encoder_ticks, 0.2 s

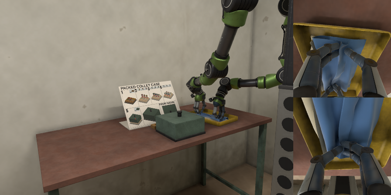R joints -24 -7 92 39 -72 102, 382 -16 27, 1 1 -100, 5 -100 -1, 0, tips 0 -6 142, 12 7 145, -12 7 145. L joints -20 25 51 42 -65 97, 567 -34 29, 0 -1 -100, 2 -100 1, 12, tips 0 15 144, 12 -15 146, -12 -15 146. Torso joints 804. Base. Camera -560 1106 474, 84 -50 -20, -52 -85 -4
1778,1970,3091,2496,1225,3214,0,0,-6,142,12,7,145,-12,7,145,1815,2334,2624,2525,1307,3150,12,0,15,144,12,-15,146,-12,-15,146,804,0,0,2048

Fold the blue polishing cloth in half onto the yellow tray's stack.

1778,1970,3091,2496,1225,3214,0,0,2,139,12,0,142,-12,0,142,1819,2332,2627,2525,1303,3148,4,0,10,142,12,-10,144,-12,-11,144,804,0,0,2048
